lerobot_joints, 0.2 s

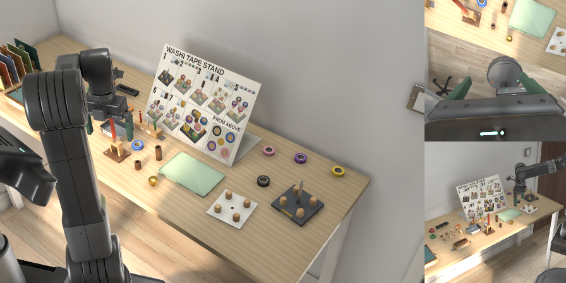R joints -27 12 93 0 75 27, 424 110 274, 0 0 -100, 0 -100 0, 110. Torso joints 426. Base. Camera -492 -400 1126, 73 17 -66, 24 -97 1
{"j1.pos": -26.5, "j2.pos": 11.8, "j3.pos": 92.9, "j4.pos": 0.0, "j5.pos": 75.3, "j6.pos": 26.5, "grip.pos": 100, "t1.pos": 426.1, "forward.pos": 0.0, "left.pos": 0.0, "turn_left.pos": 0.0}

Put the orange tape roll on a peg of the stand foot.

{"j1.pos": -26.5, "j2.pos": 11.8, "j3.pos": 92.9, "j4.pos": 0.0, "j5.pos": 75.3, "j6.pos": 26.5, "grip.pos": 100, "t1.pos": 426.1, "forward.pos": 38.9, "left.pos": 42.8, "turn_left.pos": -4.4}
